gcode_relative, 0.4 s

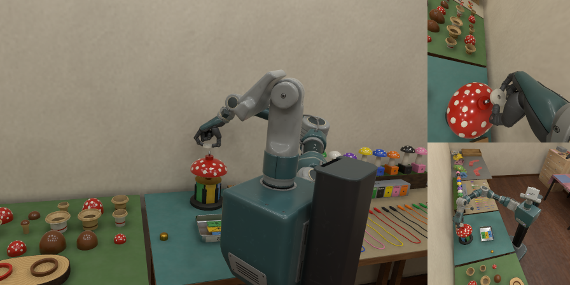R 610 -327 242, 0 0 -100, 87 50 0, 21, tips 17 22 107, 17 70 108, 6 45 63, -10 42 56, -22 41 51. Base. Camera -314 581 653, 67 -68 -29, -70 -71 5

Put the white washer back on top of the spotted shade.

G91 G1 X-6.7 Y2.0 Z-0.3 A0.0 B0.0 C0.0 S5.2
